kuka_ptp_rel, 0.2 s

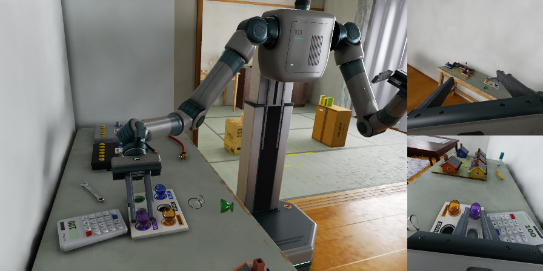R joints 5 36 40 69 66 -59 126, 569 -758 29, 82 0 -57, 0 -100 0, 31. L joints 20 13 -11 124 -107 64 -4, 568 0 328, 38 -92 -7, -83 -37 42, 128. Torso joints 759. Camera 1162 -811 443, -90 31 -32, 31 95 4

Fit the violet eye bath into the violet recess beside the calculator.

R: PTP_REL {A1 0.07, A2 0.03, A3 -0.04, A4 -0.20, A5 0.03, A6 -0.01, A7 -0.08}
R: GRIP(42.4)
